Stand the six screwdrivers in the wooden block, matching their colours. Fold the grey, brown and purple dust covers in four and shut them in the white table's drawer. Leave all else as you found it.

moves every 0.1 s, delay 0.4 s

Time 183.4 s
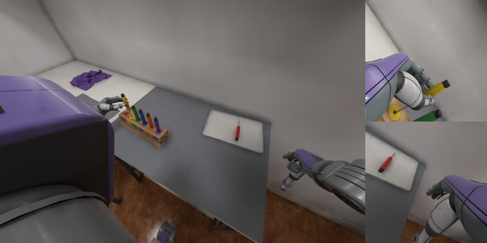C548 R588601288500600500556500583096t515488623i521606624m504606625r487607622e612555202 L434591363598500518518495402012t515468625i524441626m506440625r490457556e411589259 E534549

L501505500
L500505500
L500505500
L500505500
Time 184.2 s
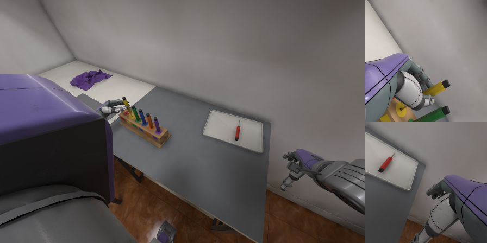C548 R588601288500600500556500583096t515488623i521606624m504606625r487607622e612555202 L434595363598500518518495402012t515468625i524441626m506440625r490457556e413590260 E534549

L500505501
L500505501
L500505500
L500506500
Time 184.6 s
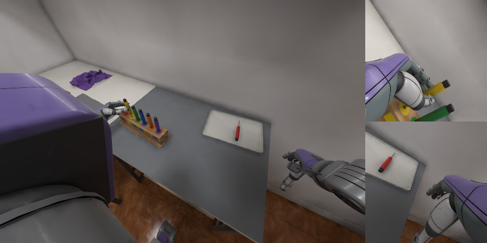C548 R588601288500600500556500583096t515488623i521606624m504606625r487607622e612555202 L434598363598500518518495402012t515468625i524441626m506440625r490457556e414591260 E534549

L500506500
L500504500
hold
hold
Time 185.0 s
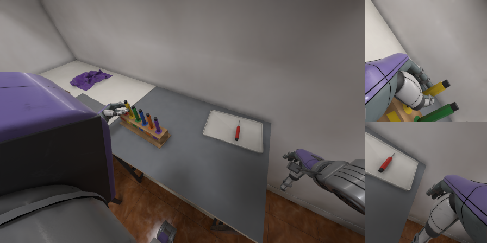C548 R588601288500600500556500583096t515488623i521606624m504606625r487607622e612555202 L434600363598500518518495402012t515468625i524441626m506440625r490457556e415591261 E534549

Lt502486496i499507497m500505498
Lt501495499i500503499m500502499
Lt500501500i500499500m500499500
Lt500501500i500498500
Lt500501500i500498500m500498500
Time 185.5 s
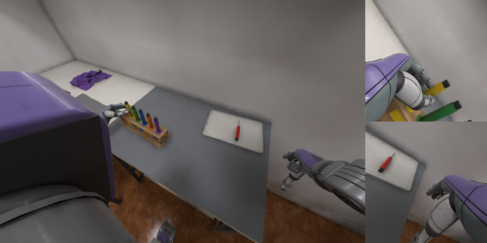C548 R588601288500600500556500583096t515488623i521606624m504606625r487607622e612555202 L434601363598500518518495402012t515468625i524441626m506440625r490457556e415591261 E534549

Lt500502500i500497500m500497500
Lt500505499i500493500m500494500r500501502
Li499493500m500494500r500501505
Lr500503506
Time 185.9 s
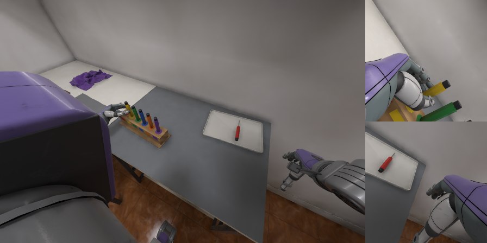C548 R588601288500600500556500583096t515488623i521606624m504606625r487607622e612555202 L434601363598500518518495402016t515471625i525440626m506439625r490457556e415591261 E534549

Lt500501500r500502506
Lr500501505
hold
Lr500500502
